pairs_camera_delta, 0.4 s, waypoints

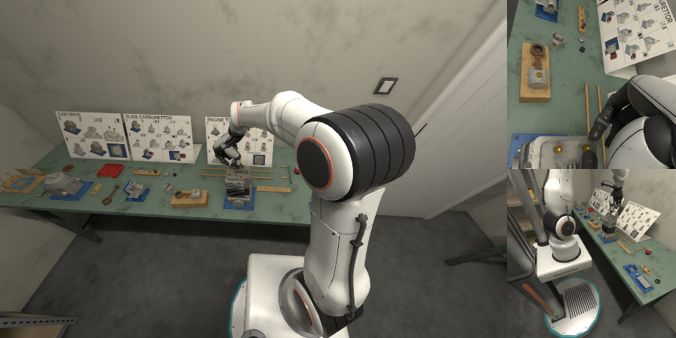R -103 -15 788, 19 72 66, -80 -27 53, 4, tips 24 48 154, 26 86 157, 9 61 105, -14 57 94, -30 56 84. Base. Head 3 49. Camera 1634, 0 -65 -76

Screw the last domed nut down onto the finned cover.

position x=-3 y=-1 z=+1 rotation rx=-0.7 ry=-22.8 rz=-25.3 thumb thumb_x=+0 thumb_y=+0 thumb_z=+0 index index_x=+1 index_y=-1 index_z=+0 middle middle_x=+0 middle_y=+0 middle_z=+0 ring ring_x=+0 ring_y=-1 ring_z=+0 little little_x=+0 little_y=+0 little_z=+0
